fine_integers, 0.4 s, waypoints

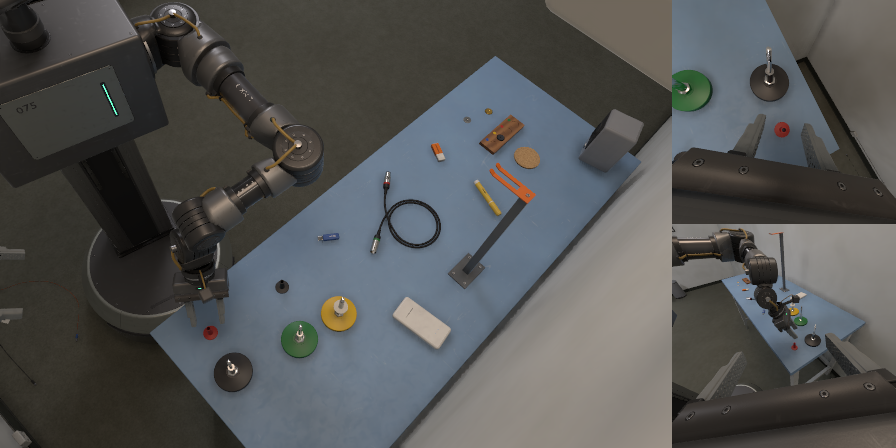R 408 -209 372, 31 85 -43, 95 -27 15, 110. L 546 46 116, 47 -21 -86, -42 -91 0, 50. Camera 936 26 1252, -35 31 -89, 54 84 8
40756,-20893,37236,-17525,-14542,-12431,11000,54591,4567,11575,28574,-6299,7913,5040

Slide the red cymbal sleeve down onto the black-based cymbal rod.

40770,-20896,37230,-17524,-14534,-12437,11000,54312,3754,2340,28517,-6350,7907,5040
